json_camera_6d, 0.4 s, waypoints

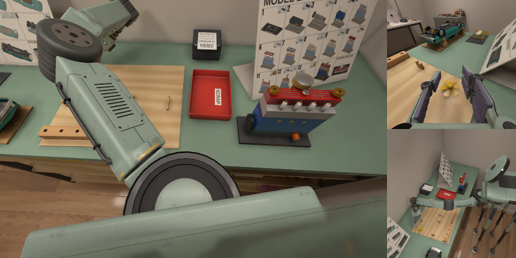R -427 -260 571, -77 62 14, -51 -73 46, 46. Base. Head -8 61. Camera 448, 0 -48 -88
{"arm": {"position": [-0.427, -0.260, 0.571], "rotation": [-0.390, -0.278, -0.878, -0.507, -0.731, 0.457], "gripper": 0.046}, "base": [0.000, 0.000, 0.000], "head": [-0.146, 1.068]}

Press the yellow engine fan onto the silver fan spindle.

{"arm": {"position": [-0.436, -0.257, 0.578], "rotation": [-0.341, -0.258, -0.904, -0.521, -0.748, 0.410], "gripper": 0.046}, "base": [0.000, 0.000, 0.000], "head": [-0.146, 1.067]}
